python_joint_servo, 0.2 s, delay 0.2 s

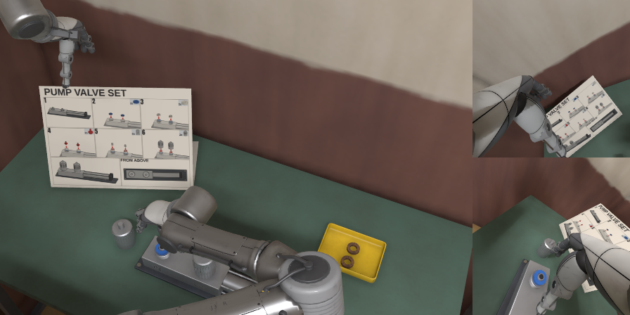R joints 60 85 -79 136 74 -32 4, 495 -234 115, 1 2 -100, 43 90 2, 104, tips 9 -10 133, 26 111 135, 7 112 135, -11 43 71. L joints 112 33 -68 62 -102 88 -127, 695 -44 480, 0 0 -100, -100 0 0, 104, tips 9 10 133, 25 -112 135, 6 -113 135, -11 -113 131. Torso joints 732. Camera -149 -529 1227, 64 10 -76, 15 -99 -1
right.servo_j([1.046, 1.476, -1.373, 2.367, 1.299, -0.565, 0.065])
right.gripper.move(0.104)
right.move_thumb(0.009, -0.010, 0.133)
right.move_index(0.026, 0.111, 0.135)
right.move_middle(0.007, 0.112, 0.135)
right.move_ring(-0.011, 0.043, 0.071)
left.servo_j([1.958, 0.575, -1.188, 1.084, -1.780, 1.541, -2.217])
left.gripper.move(0.104)
left.move_thumb(0.009, 0.010, 0.133)
left.move_index(0.025, -0.112, 0.135)
left.move_middle(0.006, -0.113, 0.135)
left.move_ring(-0.011, -0.113, 0.131)
torso.move(0.732)

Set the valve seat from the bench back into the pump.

right.servo_j([1.121, 1.428, -1.410, 2.291, 1.392, -0.578, -0.010])
right.gripper.move(0.081)
right.move_thumb(0.011, 0.004, 0.134)
right.move_index(0.026, 0.100, 0.135)
right.move_middle(0.007, 0.097, 0.135)
left.servo_j([1.962, 0.573, -1.186, 1.075, -1.778, 1.543, -2.224])
torso.move(0.728)
